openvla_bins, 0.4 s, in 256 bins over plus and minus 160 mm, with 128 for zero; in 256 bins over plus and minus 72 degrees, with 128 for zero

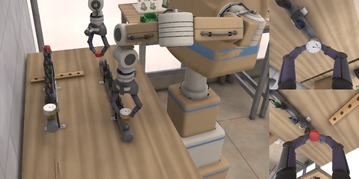R -166 -174 1502, -1 84 55, -86 -29 43, 26, tips 0 -20 145, 0 22 146. L -32 83 1178, -1 83 56, 94 19 -27, 36, tips 0 25 145, 0 -27 146. Base. Camera 840, 1 -83 -56

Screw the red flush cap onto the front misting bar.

136 122 184 128 120 122 23 128 128 128 128 128 128 128 128 128 128 128 128 42 128 128 128 128 130 127 128 128 128
